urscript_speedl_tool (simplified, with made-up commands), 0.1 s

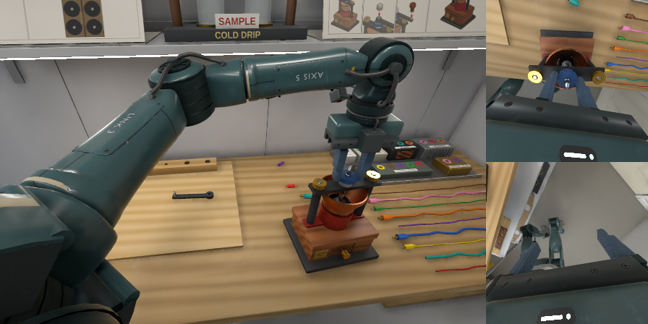R 394 176 -42, 0 100 0, 82 0 -57, 110. L 210 286 361, 2 100 -1, 100 -2 2, 36. Base. Head 35 35. Camera 1256, 0 58 82, 100 0 0

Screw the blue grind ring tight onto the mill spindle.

right: speedl(in_tool([0.000, 0.000, 0.000, 0.00, 0.00, 0.00]), a=5)
right: rq_move(0)
left: speedl(in_tool([-0.007, -0.001, 0.001, 0.04, -0.08, 2.15]), a=5)
left: rq_move(194)
set_base([0.000, 0.000, 0.00])
set_head([0.00, 0.00])
